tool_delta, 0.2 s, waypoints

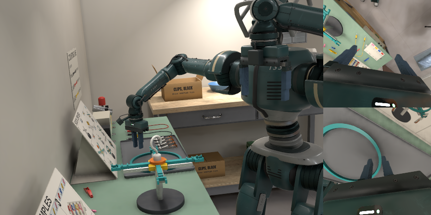R -149 568 1655, 0 100 0, -74 0 68, 26. L 248 204 936, 0 100 0, 63 0 -77, 110. Base. Camera 1476, -2 23 97, 100 7 0

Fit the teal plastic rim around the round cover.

R496507519499500500500 L500500500 B500500500
